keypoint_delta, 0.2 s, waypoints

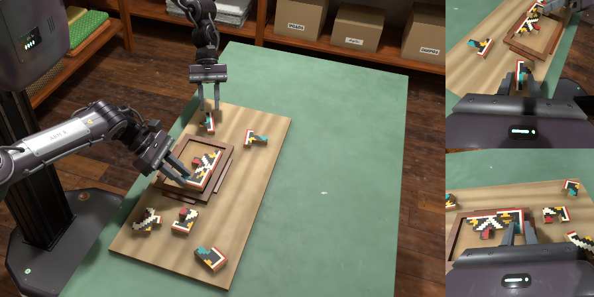R -86 788 708, 73 63 -26, -33 0 -94, 20. L -26 783 985, 6 69 -72, -100 0 -9, 33. Base. Camera 1668, 1 70 72, 100 -2 0

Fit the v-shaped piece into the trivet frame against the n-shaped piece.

R499506500498499494502499505 L500500500 B500500500
